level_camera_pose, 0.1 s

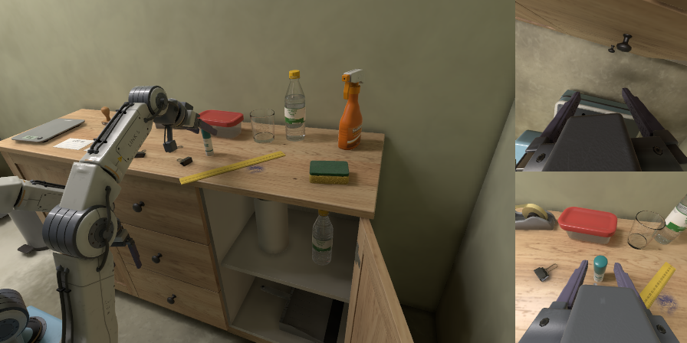R -183 333 814, 29 62 73, 93 0 -37, 50. L -494 725 679, 0 100 0, 100 0 -5, 80. Camera 1216, -4 51 86, 100 8 0
R454583454529562573593500463050 L376681420500600500600500495080

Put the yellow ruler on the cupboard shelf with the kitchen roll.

R454580446532565569591500457054
